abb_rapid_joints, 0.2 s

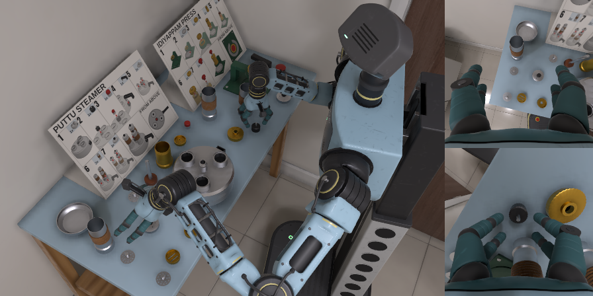R joints -5 20 -4 121 22 -112 -14, 361 -265 795, 1 0 -100, 87 49 0, 46, tips 19 -31 131, 19 31 131, -19 31 131, -19 -31 131. L joints 40 62 -28 113 56 -81 122, 555 322 1011, 58 -2 -82, -4 -100 0, 112, tips 19 66 131, 19 -66 131, -19 -66 131, -19 66 131. Torso joints 693. Base. Camera 186 820 2022, 16 -59 -79, -96 -26 0
T_ROB_R: MoveAbsJ [-5.2,20.5,-4.0,121.4,21.6,-112.5,-14.2], vmax, fine, tool0;
T_ROB_R: g_MoveTo 45.8;
T_ROB_R: Set_thumb [18.7,-31.2,131.0];
T_ROB_R: Set_index [18.6,30.8,131.2];
T_ROB_R: Set_middle [-18.6,30.7,130.8];
T_ROB_R: Set_ring [-18.6,-31.0,130.8];
T_ROB_L: MoveAbsJ [39.6,62.5,-28.4,113.2,56.2,-80.9,122.0], vmax, fine, tool0;
T_ROB_L: g_MoveTo 111.7;
T_ROB_L: Set_thumb [18.6,66.1,131.1];
T_ROB_L: Set_index [18.6,-66.1,131.0];
T_ROB_L: Set_middle [-18.6,-66.1,131.0];
T_ROB_L: Set_ring [-18.6,66.0,131.1];
Set_torso [692.8];
Set_base [0.0,0.0,0.0];

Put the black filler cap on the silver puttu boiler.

T_ROB_R: MoveAbsJ [-5.4,20.4,-4.4,120.4,21.2,-111.3,-14.3], vmax, fine, tool0;
T_ROB_R: g_MoveTo 44.1;
T_ROB_R: Set_thumb [18.7,-28.7,131.0];
T_ROB_R: Set_index [18.6,28.3,131.1];
T_ROB_R: Set_middle [-18.6,28.3,130.8];
T_ROB_R: Set_ring [-18.6,-28.6,130.8];
T_ROB_L: Set_thumb [18.6,66.1,131.0];
T_ROB_L: Set_index [18.6,-66.2,131.0];
T_ROB_L: Set_middle [-18.6,-66.2,131.0];
T_ROB_L: Set_ring [-18.6,66.2,131.0];
